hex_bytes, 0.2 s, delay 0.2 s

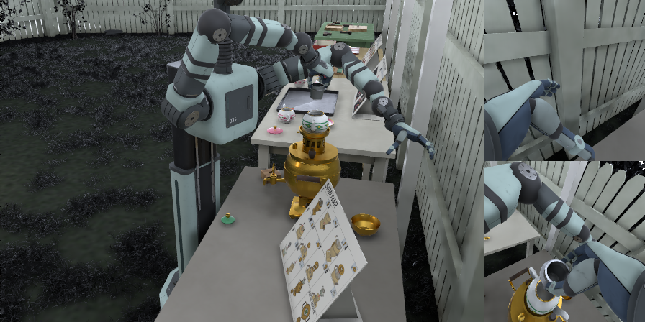R 262 414 1442, -6 90 43, 100 3 8, 29, tips 13 9 105, 13 64 106, 5 38 53, -8 37 47. L 527 582 1233, -19 69 -70, -94 8 34, 81, tips 12 24 96, 18 -102 96, 4 -103 97, -10 -104 94. Base. Camera 1611, 0 44 90, 100 0 0

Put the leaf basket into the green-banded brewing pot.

7B8806898800800800D42800800800800800800800800800800800800800800800800800800000800800800800800800800800800800800800800800800
